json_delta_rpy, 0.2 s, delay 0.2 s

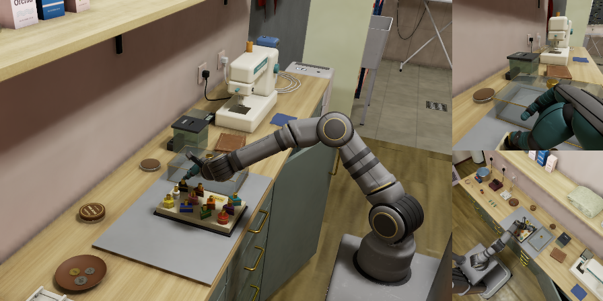R 665 -82 92, 71 1 -70, 4 -100 2, 12, tips 13 22 104, 14 55 106, 6 37 55. Base. Camera 159 1012 845, 29 -83 -48, -93 -36 6

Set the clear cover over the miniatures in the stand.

{"arm": {"position": {"x": -17.0, "y": -38.0, "z": 6.8}, "rotation": {"roll": 0.3, "pitch": -0.7, "yaw": 0.4}, "grip": 0.37, "middle": {"middle_x": 0.0, "middle_y": 0.6, "middle_z": 1.1}}}
